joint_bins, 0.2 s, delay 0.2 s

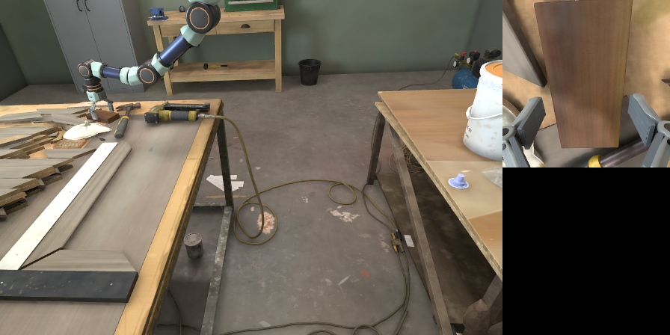R joints 96 45 55 0 -100 18, -57 -580 125, 0 0 -100, -92 40 0, 91. Torso joints 211. Base. Camera 1371 302 779, -82 -9 -56, -7 100 -6

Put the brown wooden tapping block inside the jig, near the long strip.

128 128 128 128 128 128 139 128 128 128 128
